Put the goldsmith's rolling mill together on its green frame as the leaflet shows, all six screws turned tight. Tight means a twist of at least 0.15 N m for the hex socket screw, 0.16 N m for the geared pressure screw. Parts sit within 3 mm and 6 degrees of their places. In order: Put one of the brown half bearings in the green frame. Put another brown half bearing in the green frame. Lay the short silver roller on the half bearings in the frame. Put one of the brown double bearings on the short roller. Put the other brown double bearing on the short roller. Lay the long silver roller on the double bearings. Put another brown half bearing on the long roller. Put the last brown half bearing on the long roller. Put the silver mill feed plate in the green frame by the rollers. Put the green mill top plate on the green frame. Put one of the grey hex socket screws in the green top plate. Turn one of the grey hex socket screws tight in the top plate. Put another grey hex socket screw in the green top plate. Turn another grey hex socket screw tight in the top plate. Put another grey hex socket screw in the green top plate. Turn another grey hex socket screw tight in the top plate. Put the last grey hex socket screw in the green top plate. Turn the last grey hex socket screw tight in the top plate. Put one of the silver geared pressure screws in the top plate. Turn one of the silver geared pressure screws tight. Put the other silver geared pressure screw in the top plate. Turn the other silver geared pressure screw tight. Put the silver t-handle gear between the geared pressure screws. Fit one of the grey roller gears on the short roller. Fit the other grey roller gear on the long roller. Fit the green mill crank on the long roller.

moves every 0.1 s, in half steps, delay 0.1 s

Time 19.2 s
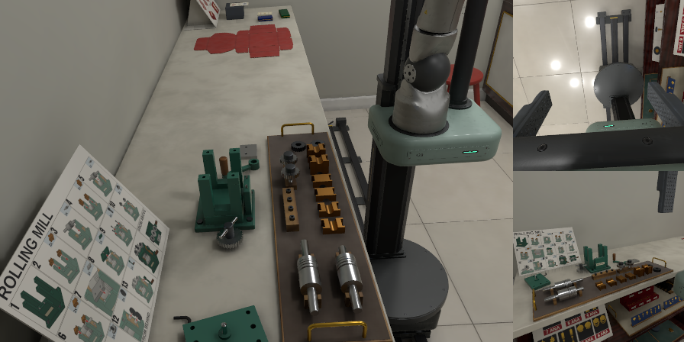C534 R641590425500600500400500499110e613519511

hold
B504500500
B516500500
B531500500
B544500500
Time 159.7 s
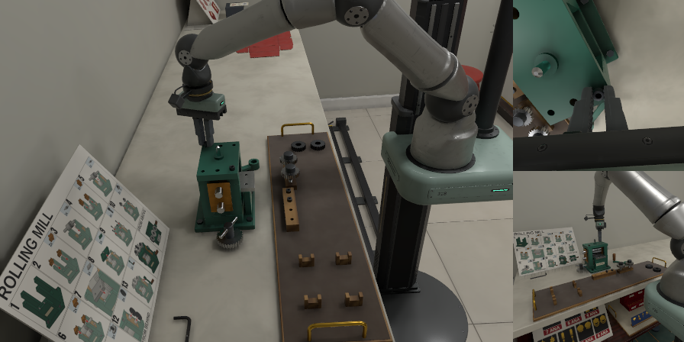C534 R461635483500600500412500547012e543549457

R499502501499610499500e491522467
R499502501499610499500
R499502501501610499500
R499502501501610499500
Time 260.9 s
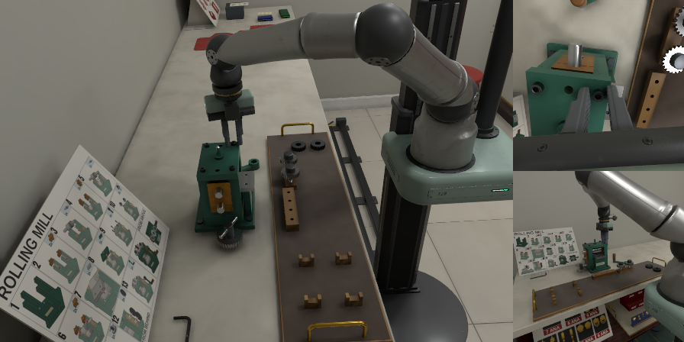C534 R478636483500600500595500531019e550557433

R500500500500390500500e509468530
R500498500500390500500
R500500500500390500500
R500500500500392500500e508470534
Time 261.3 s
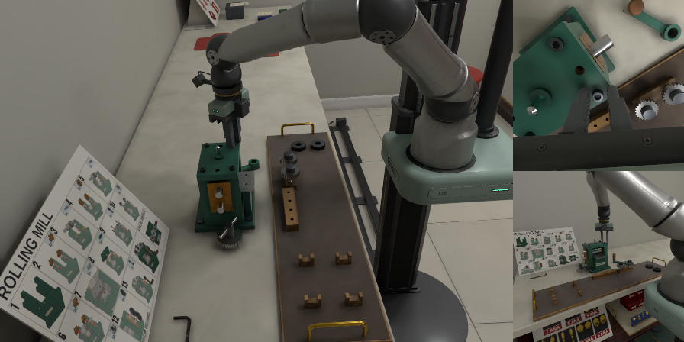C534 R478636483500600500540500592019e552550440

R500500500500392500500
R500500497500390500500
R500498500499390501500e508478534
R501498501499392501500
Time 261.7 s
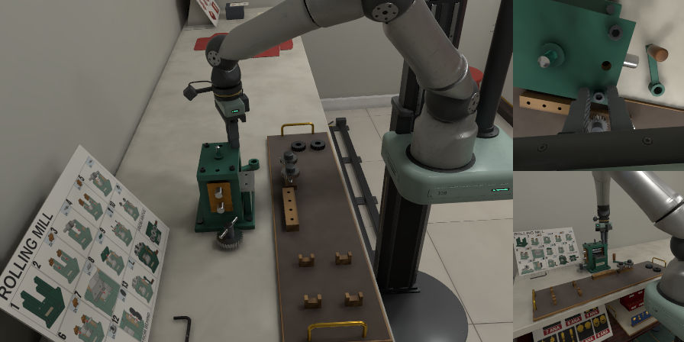C534 R478636482500600500469500595019e554543448

R500500500500392500500
R500500500500390500500
R500500500500390500500
R500500500500392500500e504488530
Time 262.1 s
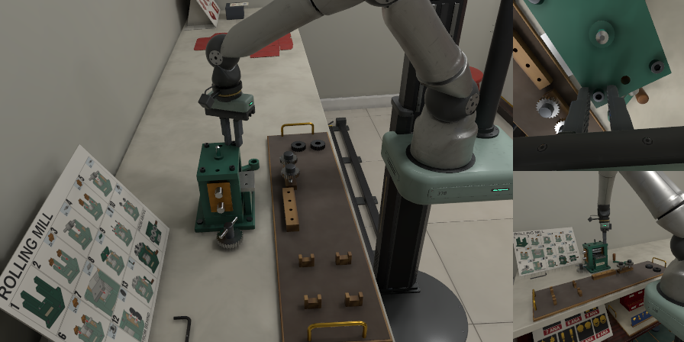C534 R478636483500600500405500531019e555539456

R500500500499392501500
R500500500499398501500
R500498500500436500500
R499500499500478500500
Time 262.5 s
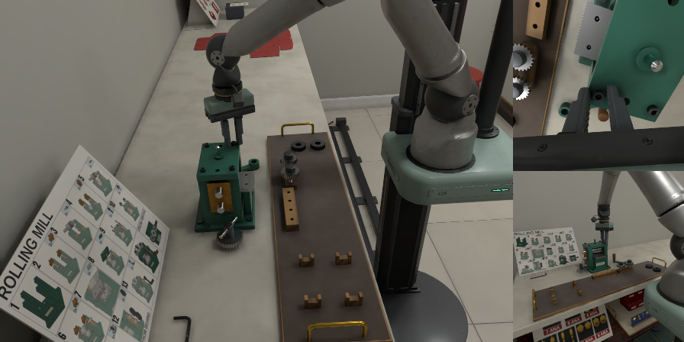C534 R478636483500600500412500453019e556536463

hold
R501500501500502500481
hold
R501500499500500500500
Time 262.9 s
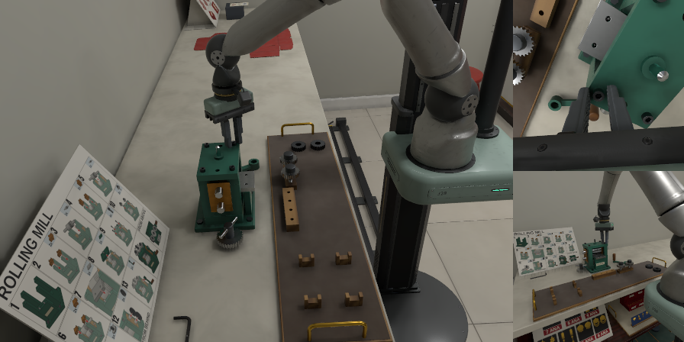C534 R478636483500600500417500444018e556536464

hold
R501500499500508500500
R501500499500546500500
R501500499500588500500e498510469
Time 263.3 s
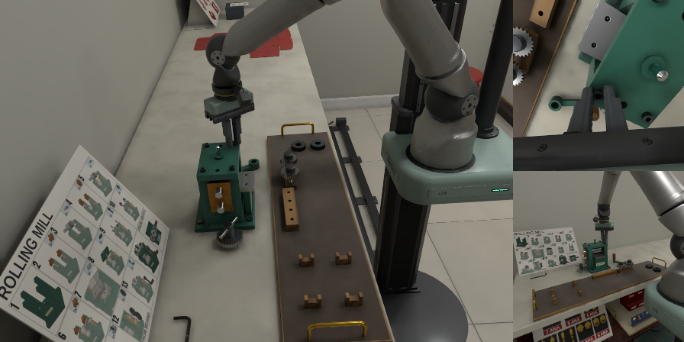C534 R477636483500600500417500445012e556536464

R501500499500606500500
R500500500500610500500
R500500500500610500500
R500500500500610500500e495518460
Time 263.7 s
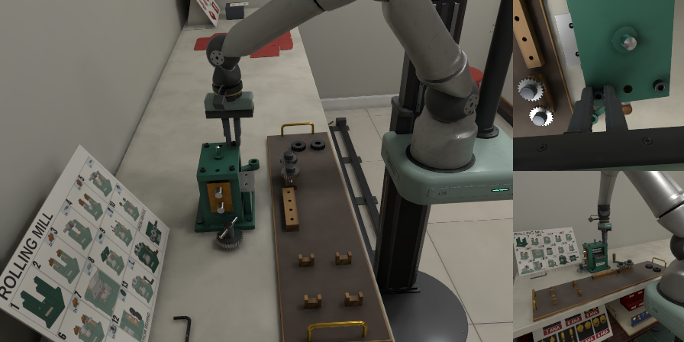C534 R478636483500600500400500506012e555538457

R500500500500610500500
R500500500501608499500
R500500500500608497500e492526460
R500500500500610500500
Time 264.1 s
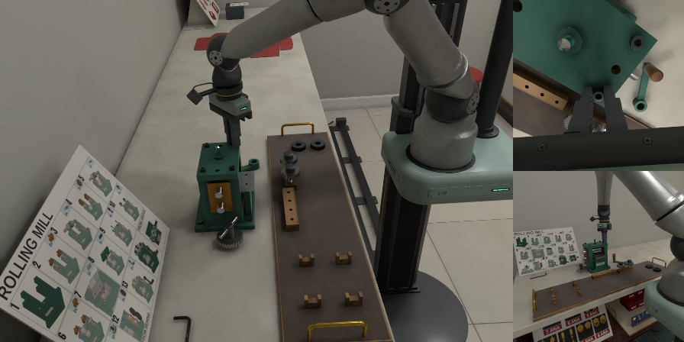C534 R478636483500600500446500584012e554542449

R500498500500610500500
R500498500500608500500e491530462
R500498500500608500500
R500498500500610500500
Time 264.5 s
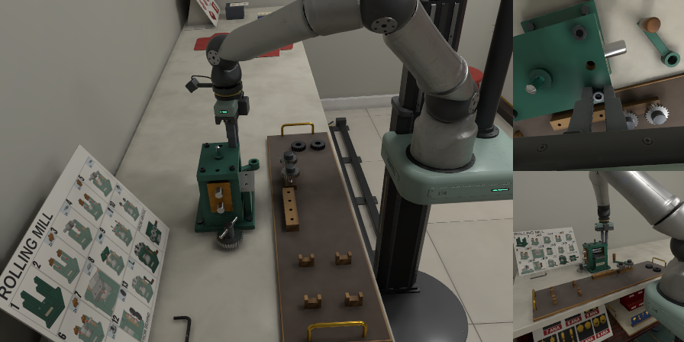C534 R478636483500600500527500596012e552548441

R500498500500610500500e491536465
R500498500501610499500
R500498500501610499500
R500498500500608500500e490536473
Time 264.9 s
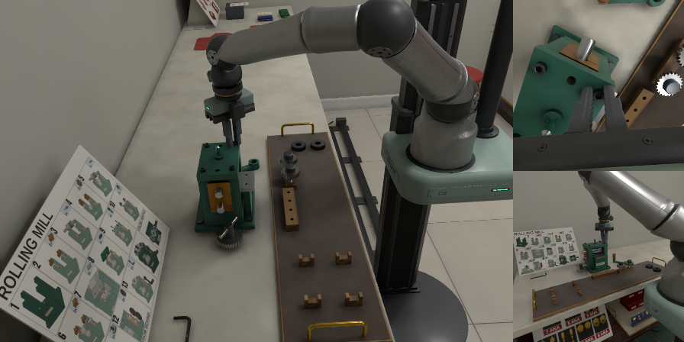C534 R478636482500600500590500545012e550556433

R500498500500608500500
R501498501500610500500e489540474
R500500503500610500500
R501500501501610499500
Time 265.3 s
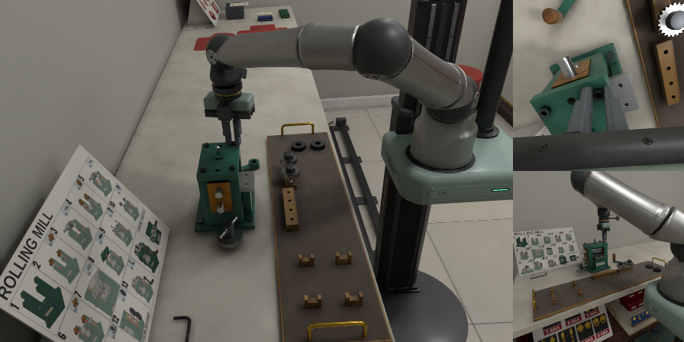C534 R478636482500600499593500464013e548564427

R500500500501610499500e490538481
R500500500500610500500
R500500500500610500500e490538484
R500500500500604500500
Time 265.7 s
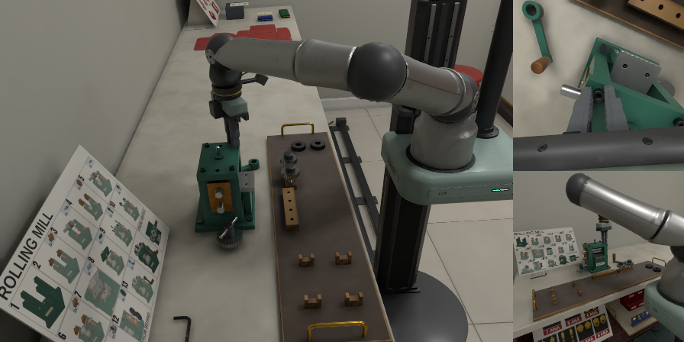C534 R478636483500600500537500407013e546572424

R500500500500564500500
R500502500500522500500
hold
hold
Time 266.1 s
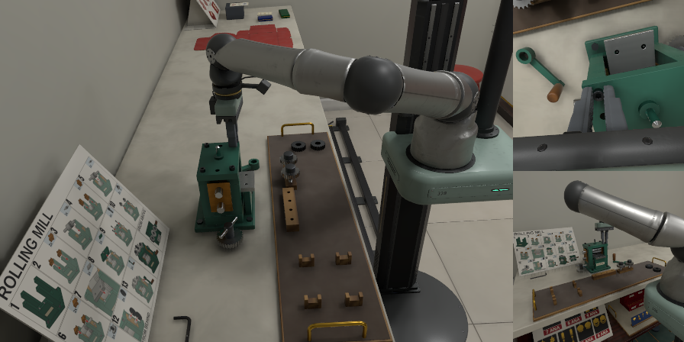C534 R478636483500600499488499401012e545576422

R500500500500500500512
hold
hold
hold
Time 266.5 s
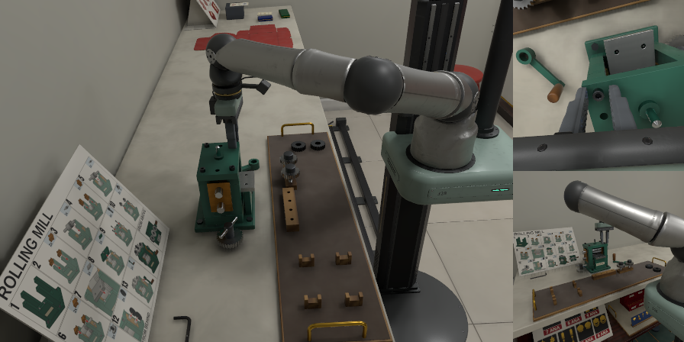C534 R478636483500600500487500401024e545576422

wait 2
R501492501500498500500
R504484501500492500500
R510476502500476500500
R520476503500460500500e516478499
R531484506500440500500e521474496
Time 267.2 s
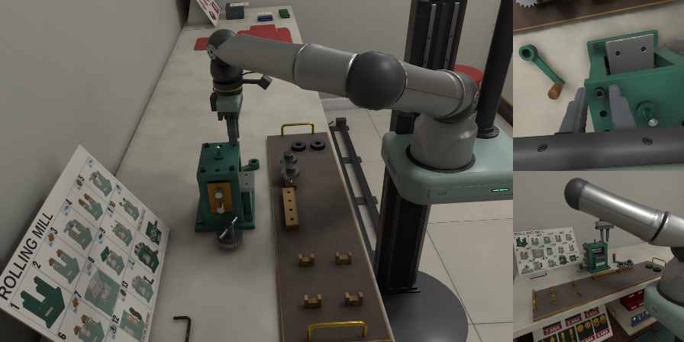C534 R479633483500600500496500400024e546573422

R535494508500424500500e527464499
R539504509500418500500e530460502
R538512508500418500507e530462502
R538516508500416500500e528462506
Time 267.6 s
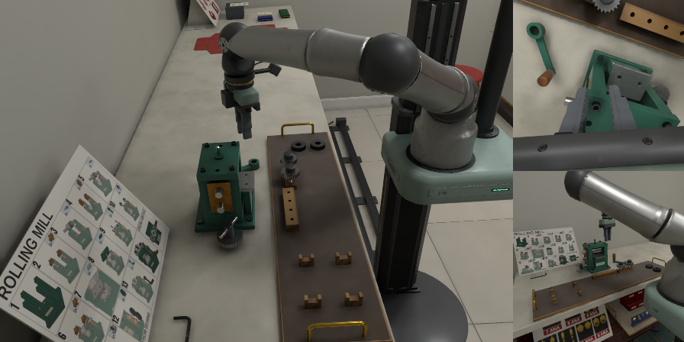C534 R486631484500600500548500412024e552566422

R535520508500416500500e527462507
R534522506500418500500e525464512
R534526506500416500509e524464516
R532526508500416500500
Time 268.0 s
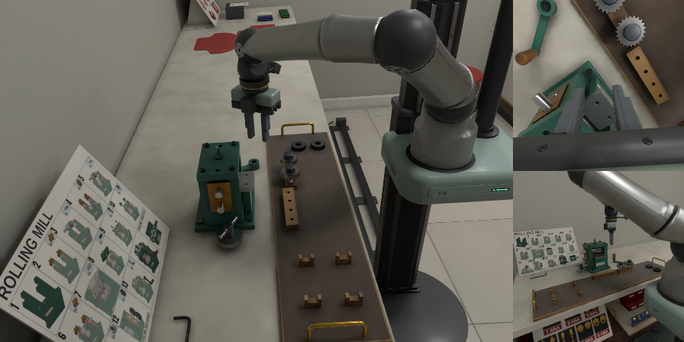C534 R494636486500600499590500457031e557558424

R530528507500416500500
R530530505500416500500
R530530505501418501500e515466524
R528528506501418501500e512470527
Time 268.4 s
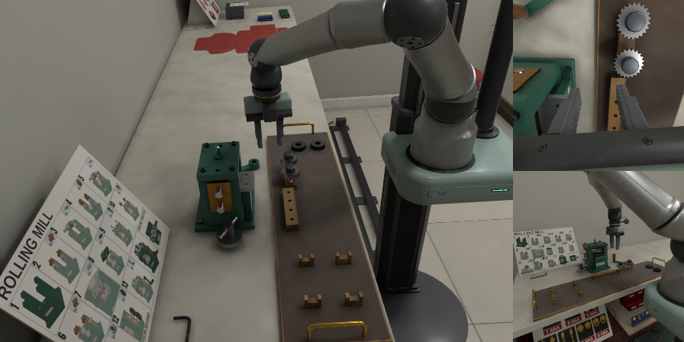C534 R501642487500600499598500520040e562549430

R527530505500416500500e509470533
R527532507501416499500
R527532505501418499500
R525530506500420500500
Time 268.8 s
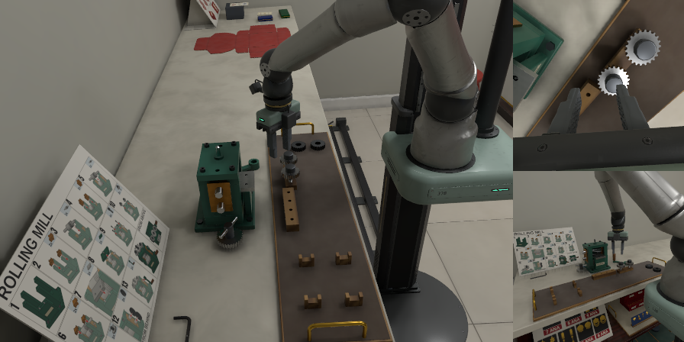C534 R507649489500600500567500574040e564542437

R524526505500426500500
R518520504500444500500
R510514502500464500500
R506506500500484500500
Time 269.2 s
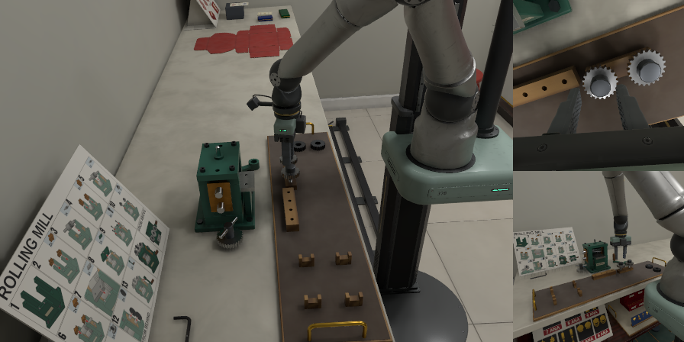C534 R512655490500600500520500598040e565537446

R503502500500496500500
R500500500
hold
hold
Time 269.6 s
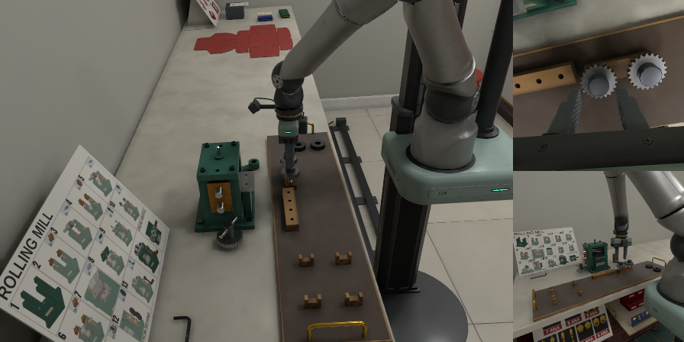C534 R513656490500600500512500599040e565536447

hold
R500510500
R500520500
R500526500e480514494
R501528501e479516495
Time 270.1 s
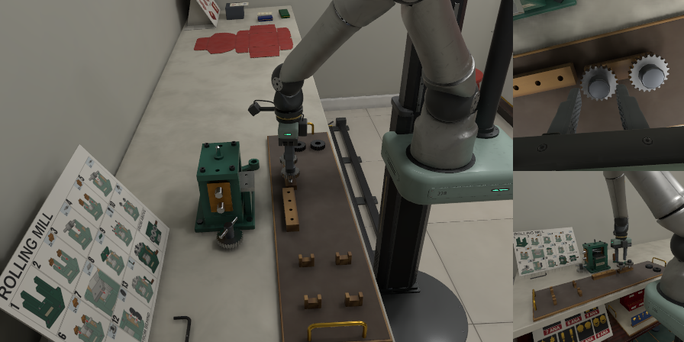C534 R513658490500600500512500599040e563537447

R500524500
R500514500
R500506500
R500502500
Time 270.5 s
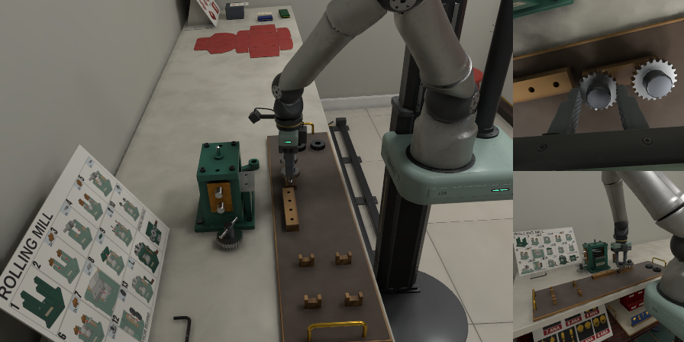C534 R513663490500600500512500599040e560540446

hold
hold
R500500500500500500460
hold
hold
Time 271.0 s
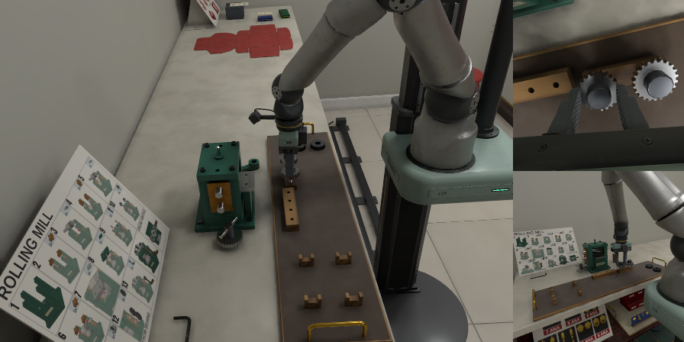C534 R513663490500600500512500599029e559540446

hold
R500496500
R500490500
R499478499500496500500
R497464497500490500500
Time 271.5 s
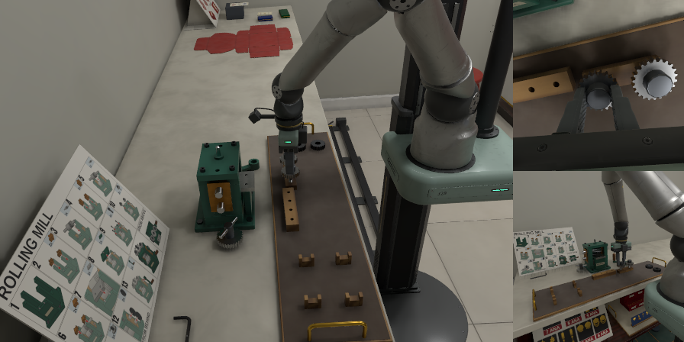C534 R513662490500600500512500599027e560540446

R489452491500476500500
R478444483500454500500
R469440477500438500500
R465436473500428500500e529478519
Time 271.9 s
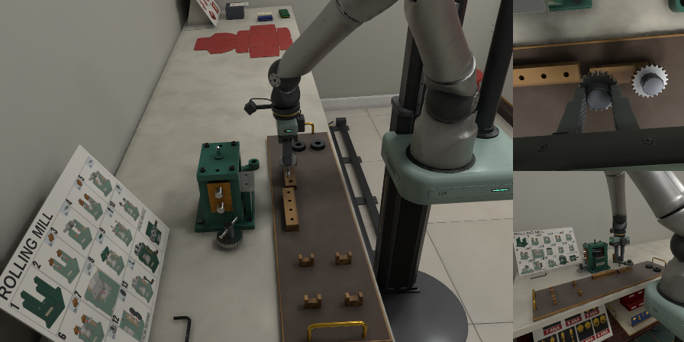C534 R510652488500600500492500600027e567535448

R462436470500422500500e524480519
R459438467500418500500e518482524
R458442465500420500500e512486524
R457442467500420500500e507492521
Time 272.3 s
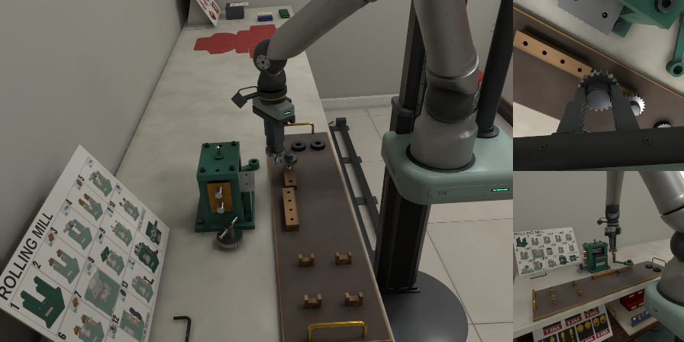C534 R502639481500600500438500579027e572530453

R455444465499420501500e500494517
R452446463499420501500
R450450460500420500500
R448456458500420500500
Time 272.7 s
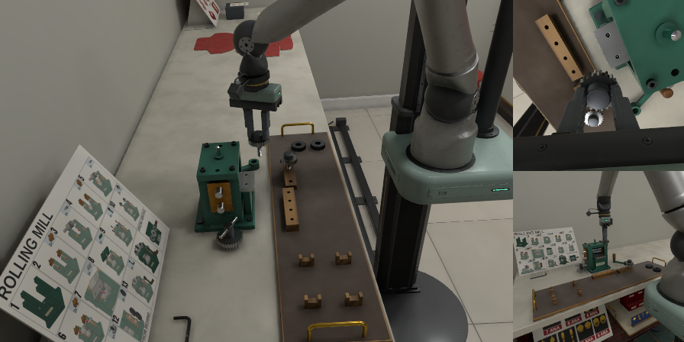C534 R492626473500600500404500528027e572529457

R447464457500420500500
R444474454499420501500
R443488453499422501500
R445502455500426500500
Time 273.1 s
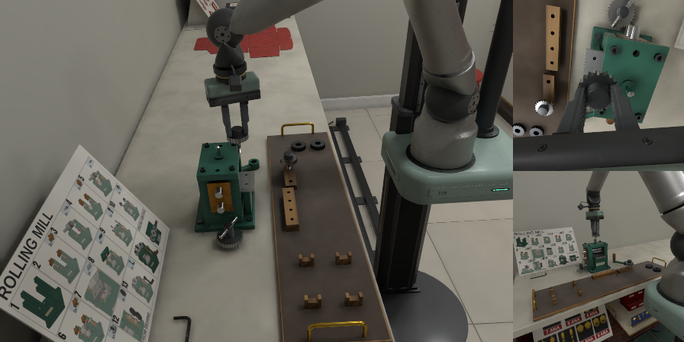C534 R480618464500600500405500468027e566532457

R452510463500438500500e461528488
R468512476499456501500e473522490
R483508486499474501500
hold
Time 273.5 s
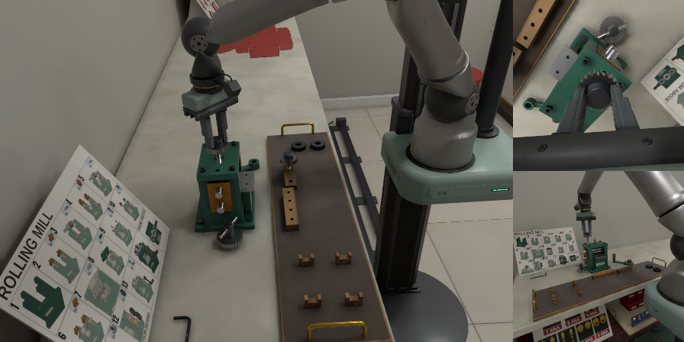C534 R470620456500600500430500428027e558537455

hold
hold
R500506500
R499512501
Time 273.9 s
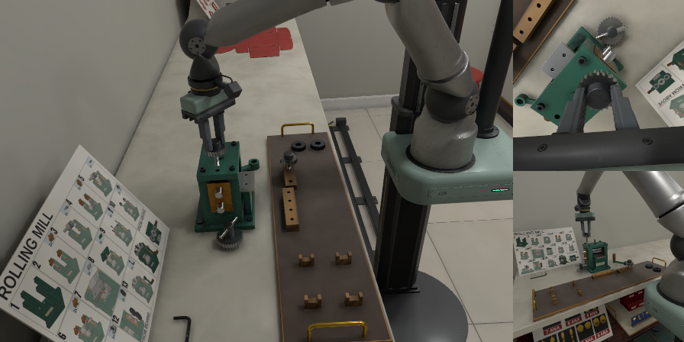C534 R470620455500600500433500426027e557538455

R499514501
R500514500
R500514500
R500516500
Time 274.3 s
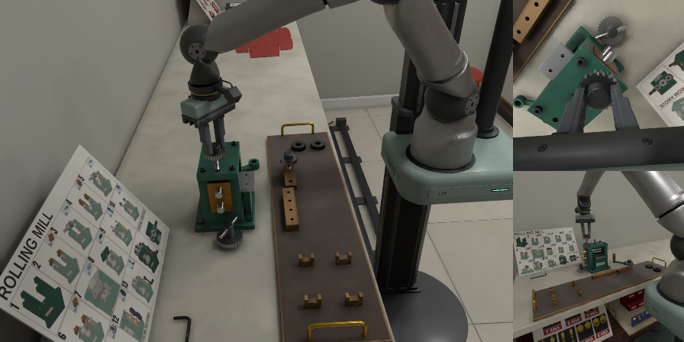C534 R469623455500600500433500426027e556539454

R500518500
R500516500
R500510500
R500506500
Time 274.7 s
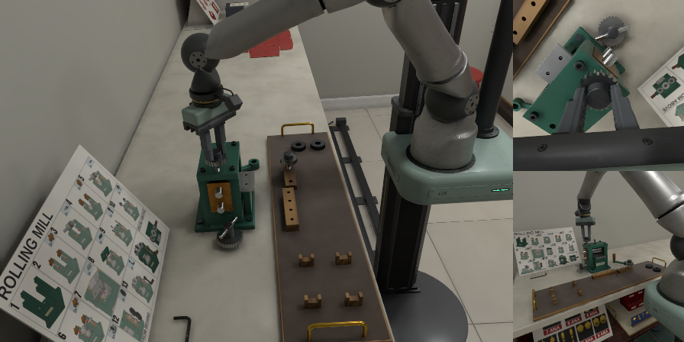C534 R469627455500600500433500426027e555540454

hold
hold
R500502500500546500500
R500502500500592500500
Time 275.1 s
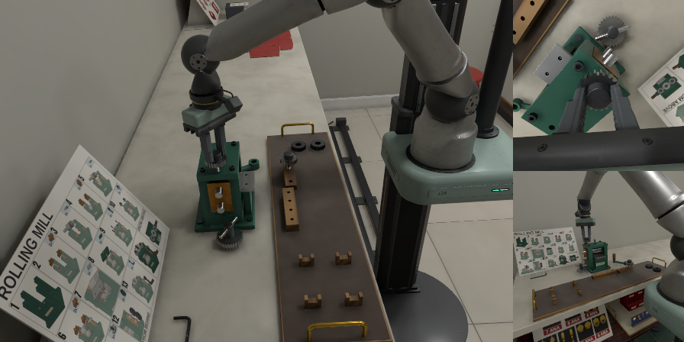C534 R469628455500600500430500429027e555540454

R500502500500608500500
R500502500500610500500e500514466
R500502500500610500500
R500502500500610500500
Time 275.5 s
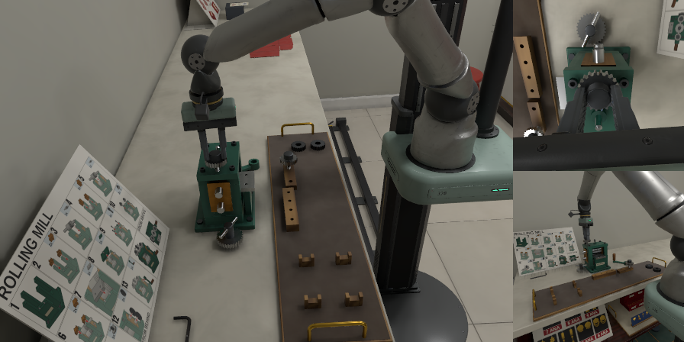C534 R469628455500600500400500502027e555542448

R500502500500610500500
R500502500500610500500e500522463
R500502500500610500500
R500502500501608499500
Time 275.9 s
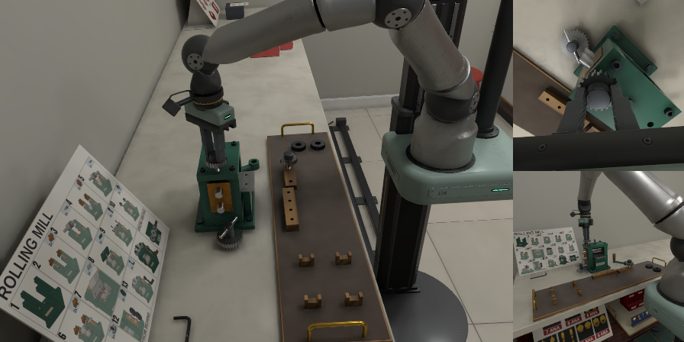C534 R469628455500600500435500576027e556545441

R500502500501608499500
R500502500500610500500e498526466
R500502500500610500500
R500502500500610500500
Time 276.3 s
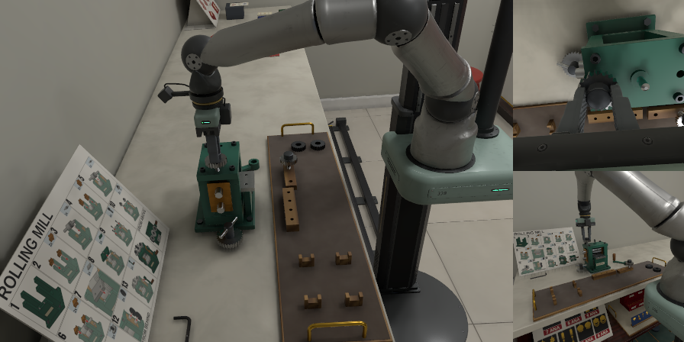C534 R469628455500600500512500599027e555550434

R500502500500610500500e496532467
R500500500500610500500
R500500500500608500500
R500500500500608500500e495532474
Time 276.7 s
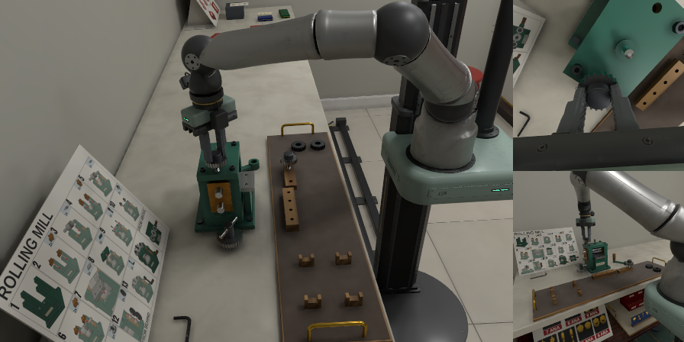C534 R469628455500600500582500558027e555557428

R500500500500610500500
R500500500500610500500
R500500500500610500500e492534477
R500500500500610500500
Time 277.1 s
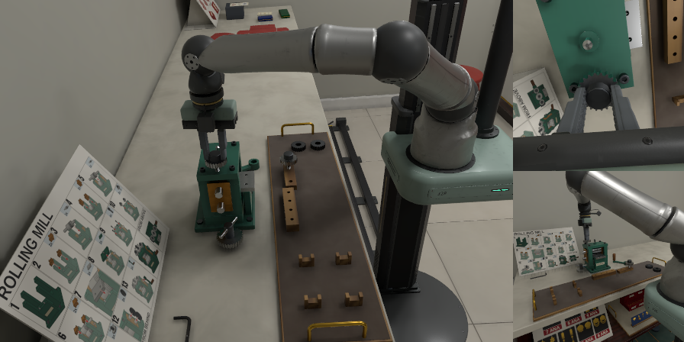C534 R469628455500600500598500478027e554563423

R500500500500608500500
R500500500500608500500e493532484
R500500500499610499500
R500500500499602499500e492530489
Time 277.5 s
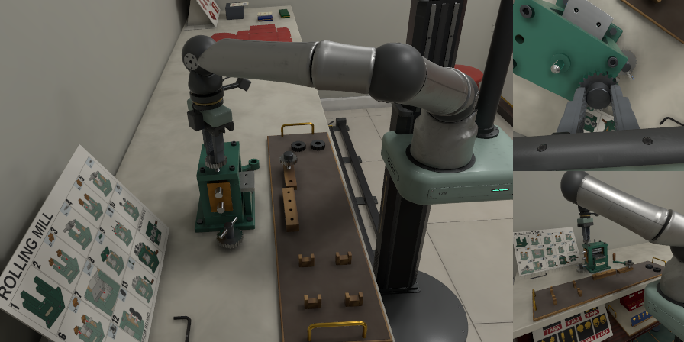C534 R469628455500600500558500419027e552570419

R500500500500562500500
R500500500500522500500
hold
hold
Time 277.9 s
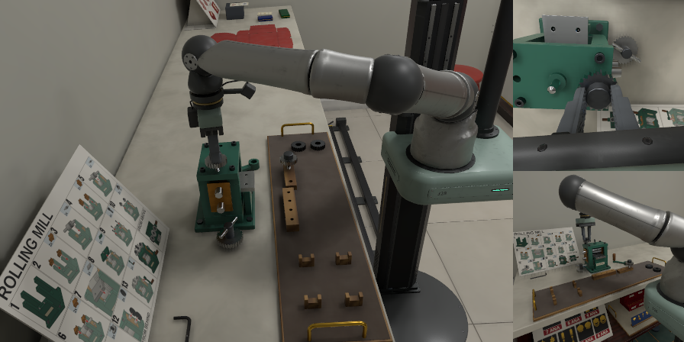C534 R469628455500600500513500401027e551574417

R500500500500500500510
R500502500500500500506
R500502500500492500500
R500502500500454500500
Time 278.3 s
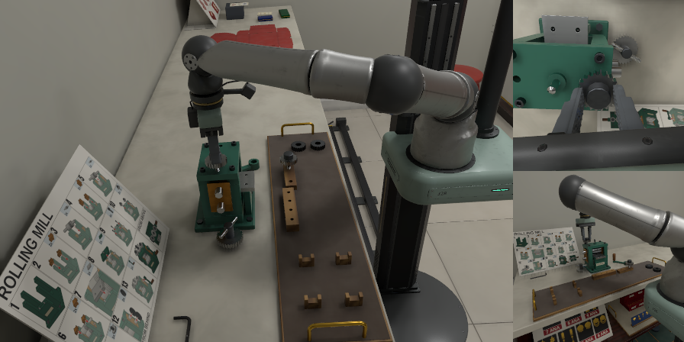C534 R469628455500600500514500401033e551574417

R500500500500412500500e503478511
R500498500500394500500
R499500501500392500500
R501500501500390500500e504472516
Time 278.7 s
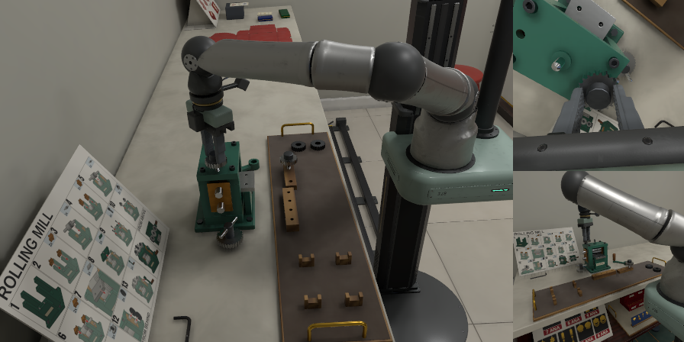C534 R469628455500600500571500429033e552570419

R500500500500390500500
R499500499500390500500
R500498500500390500500e505470520
R500498500500392500500
